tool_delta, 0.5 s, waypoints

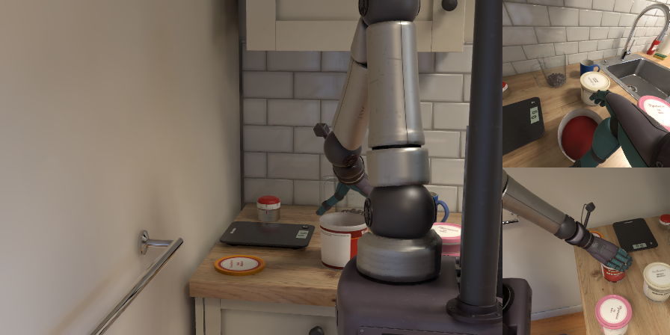R 206 510 1748, -30 86 41, 84 3 55, 96, tips 15 -25 115, 21 118 116, 4 119 117, -13 119 113, -28 116 93. Camera 642, 0 23 97, 100 1 0

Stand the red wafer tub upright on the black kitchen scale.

R485501535500500499500t500500500i500500500m500500500r500500500l500501500
